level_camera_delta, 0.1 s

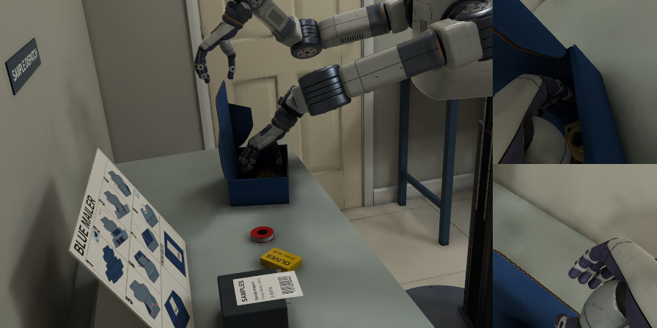R -103 320 1374, 4 100 -1, -100 4 -6, 47, tips 15 16 124, 21 77 125, 4 78 125, -12 78 122, -27 81 109. L -8 617 1430, -3 100 0, 99 3 15, 86, tips 15 4 124, 21 -97 125, 4 -97 125, -13 -97 121, -27 -96 107. Base. Camera 1440, -3 39 92, 100 9 0

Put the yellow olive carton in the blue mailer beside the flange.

R500500500500500500501t500500500m500499500r500500500l500500500 L500491500t500500500i500500500m500500500r500500500l500498499 B500500500
